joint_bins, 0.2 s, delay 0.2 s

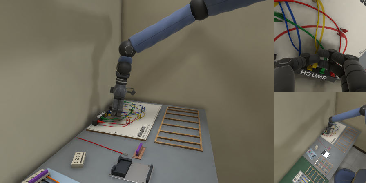R joints 81 66 -112 85 -49 2 6, 736 -612 35, 14 12 -98, -23 97 8, 0, tips 0 -12 158, 15 3 160, -15 4 160. Torso joints 862. Base. Camera 538 330 446, 8 -96 -27, -99 -10 4

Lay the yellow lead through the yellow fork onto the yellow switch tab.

128 128 128 128 128 128 128 0 128 127 129 128 128 128 128 129 129 128 128 128 128
